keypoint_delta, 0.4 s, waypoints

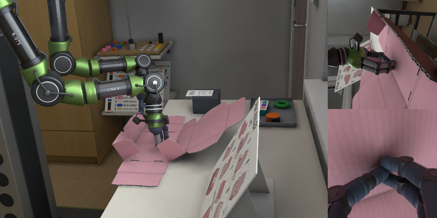R -55 653 1334, 14 93 33, 19 -35 92, 0, tips 0 -1 142, 12 7 145, -12 6 146. L -151 573 1534, -11 23 -97, 5 97 22, 126, tips 0 76 145, 12 -74 146, -12 -74 147. Base. Camera 1390, -3 36 93, 100 8 0

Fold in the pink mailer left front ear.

R500509504499503492501501500t500517490i500483492m500483491 L550490470477482488483478512t500500501i500500500m500500500 B500500500
